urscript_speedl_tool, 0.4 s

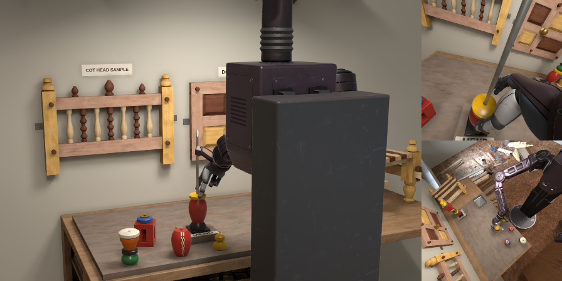R -34 464 1623, -41 91 -1, -3 0 100, 64, tips 12 1 105, 20 78 106, 5 78 105, -8 34 55, -18 33 49. Base. Camera 631, 0 19 98, 100 0 0

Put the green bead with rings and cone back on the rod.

speedl(in_tool([-0.031, -0.097, -0.059, 0.00, 0.01, 0.00]), a=5)
rq_move(49)
set_thumb([0.000, 0.000, 0.000])
set_index([0.000, 0.000, 0.000])
set_middle([0.000, 0.000, 0.000])
set_ring([0.000, 0.000, 0.000])
set_little([0.000, -0.003, 0.003])
set_base([0.000, 0.000, 0.000])
